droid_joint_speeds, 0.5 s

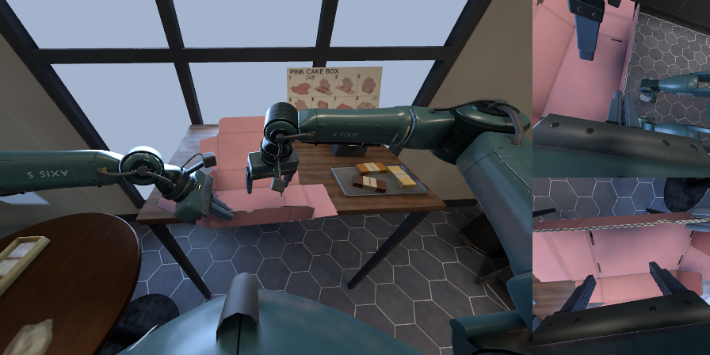R joints 95 28 -93 106 -98 80 -111, 463 -50 913, 23 9 -97, -18 98 5, 94. L joints 103 48 -113 119 -69 40 -32, 389 57 899, 0 -61 -79, -100 0 0, 3. Torso joints 327. Base. Head -6 42. Camera 112 -9 1262, 74 -8 -67, -11 -99 0

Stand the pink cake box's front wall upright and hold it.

[-0.09, 0.50, 0.23, -0.03, 0.64, -0.08, 0.43, 0.45, 0.00, 0.00, 0.00, 0.00, 0.00, 0.00, 0.00, 1.00, 0.000, 0.000, 0.000, 0.000, 0.00, 0.00]
